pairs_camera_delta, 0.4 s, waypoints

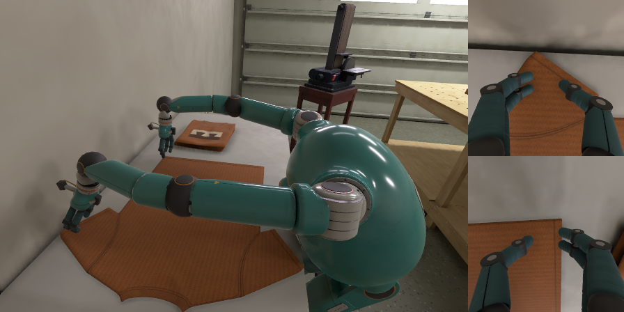R -324 -19 1184, -13 86 50, 14 -48 87, 39, tips 0 -29 146, 12 28 147, -12 28 147. L -482 202 783, -44 76 48, 14 -47 87, 40, tips 0 29 145, 12 -28 147, -12 -28 147. Base. Camera 622, 4 -87 -49

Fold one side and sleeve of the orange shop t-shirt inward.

R: position x=-1 y=+2 z=+1 rotation rx=+0.1 ry=+0.0 rz=+0.0 grip=+1 thumb thumb_x=+0 thumb_y=+0 thumb_z=+0 index index_x=+0 index_y=+0 index_z=+0 middle middle_x=+0 middle_y=+0 middle_z=+0 | L: position x=-3 y=+1 z=+2 rotation rx=-0.1 ry=-0.1 rz=+0.1 grip=+1 thumb thumb_x=+0 thumb_y=+0 thumb_z=+0 index index_x=+0 index_y=+0 index_z=+0 middle middle_x=+0 middle_y=+0 middle_z=+0
